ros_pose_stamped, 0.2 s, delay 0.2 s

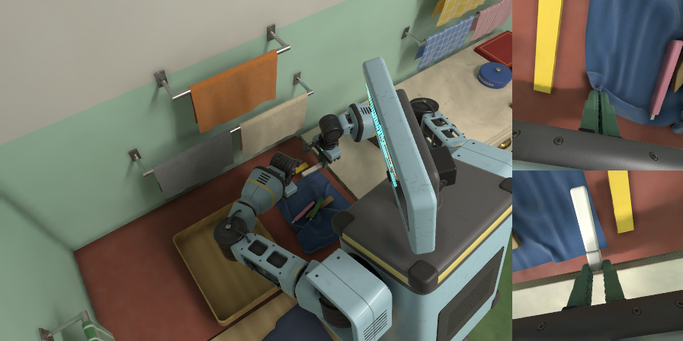R 485 -165 51, 0 1 -100, 100 -10 0, 16. L 477 51 32, -1 0 -100, -100 5 1, 2. Base. Camera -16 511 1220, 45 -32 -83, -61 -79 -3
right_pose: {position: {x: 0.4847, y: -0.1645, z: 0.0510}, orientation: {x: -0.741, y: -0.671, z: -0.001, w: 0.004}}
right_gripper: {position: 0.0159}
left_pose: {position: {x: 0.4769, y: 0.0513, z: 0.0320}, orientation: {x: 0.688, y: -0.726, z: -0.004, w: 0.006}}
left_gripper: {position: 0.0019}
base: {forward: 0.0000, left: 0.0000, turn_left: 0.000}

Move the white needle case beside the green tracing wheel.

right_pose: {position: {x: 0.4378, y: -0.1450, z: 0.0817}, orientation: {x: -0.741, y: -0.671, z: 0.000, w: 0.004}}
right_gripper: {position: 0.0088}
left_pose: {position: {x: 0.4767, y: 0.0513, z: 0.0318}, orientation: {x: 0.689, y: -0.725, z: -0.004, w: 0.006}}
left_gripper: {position: 0.0026}
base: {forward: 0.0001, left: 0.0001, turn_left: -0.001}
